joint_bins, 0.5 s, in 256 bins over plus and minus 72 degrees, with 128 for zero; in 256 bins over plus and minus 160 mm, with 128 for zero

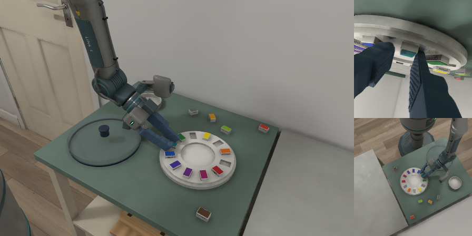R joints 25 61 108 85 -53 -11, 425 -405 819, -18 -80 -58, 97 -24 2, 25. Torso joints 236. Base. Camera -150 -476 1336, 79 9 -60, 14 -99 4

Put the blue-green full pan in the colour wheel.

128 123 131 129 128 125 66 128 128 128 128
